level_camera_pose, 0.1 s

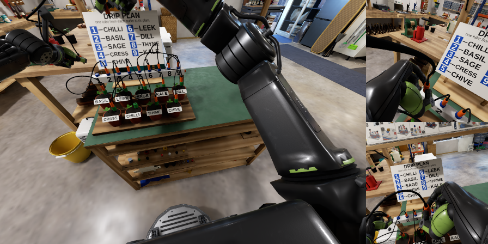R -229 50 487, -67 70 24, 23 -11 97, 2, tips 19 34 106, 18 56 108, 7 45 62, -10 43 56, -22 42 50. L -441 220 567, 31 64 70, 88 7 -46, 2, tips 18 -33 107, 19 -56 108, 7 -45 64, -10 -43 57, -22 -41 52. Base. Camera 493, 0 74 67, 100 0 0
R443512372433570524523489597002t500500500i500500500m500500500r500500500l500500500 L390555392531564570588507454002t500500500i500500500m500500500r500500500l500500500 B500500500

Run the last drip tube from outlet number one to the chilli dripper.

R443512372432569525524488596000t501507497i501492495 L385564396531567567590501457000t500496498i501506496m500500498r500499499l501500499
